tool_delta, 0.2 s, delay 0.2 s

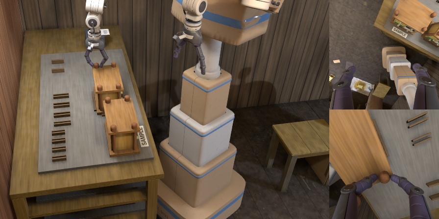R -286 1036 1689, 0 100 0, -98 0 22, 29, tips 0 -23 146, 0 22 147. L 129 787 1319, 0 100 0, -67 0 74, 126, tips 0 75 146, 0 -74 147. Base. Camera 1205, 3 61 79, 100 -4 0

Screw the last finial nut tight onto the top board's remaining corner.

R500501500500500499490t500504500i500494500 B500500500
